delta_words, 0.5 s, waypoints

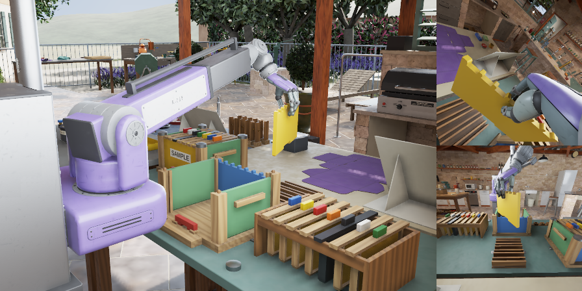R 233 267 1491, 0 100 0, 93 0 -37, 7, tips 15 40 124, 22 62 123, 4 61 124, -13 75 119, -27 76 107. Base. Camera 1398, 0 25 97, 100 0 0

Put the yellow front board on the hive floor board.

R up 1 near 1 tipaway 0 close 7t502525489i499492499m501489495r500500500 B456498500
